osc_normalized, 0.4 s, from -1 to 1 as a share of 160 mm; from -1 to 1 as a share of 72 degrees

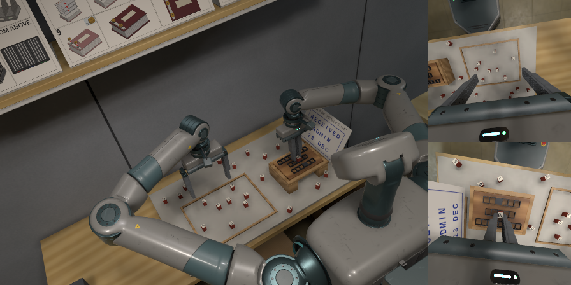R 548 -158 923, -9 1 -100, 0 100 1, 13. L 528 215 1040, 0 0 -100, -2 100 0, 128. Base. Camera -229 418 1968, 69 -23 -69, -46 -87 -17

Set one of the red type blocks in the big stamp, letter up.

[0.001, 0.004, 0.000, 0.000, 0.000, 0.000, 0.56, 0.000, 0.000, 0.000, 0.000, 0.000, 0.000, -1.00, 0.000, 0.000, 0.000]
